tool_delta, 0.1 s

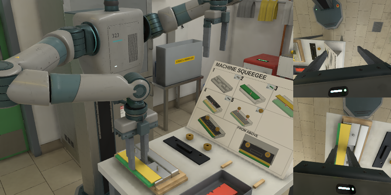R -38 538 730, 0 100 0, 80 0 60, 37. L 279 283 1144, 0 100 0, 66 0 75, 128. Base. Camera 579, -1 39 92, 100 2 0

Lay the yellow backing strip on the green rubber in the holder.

R500500500500500500515 L500500500 B500500500
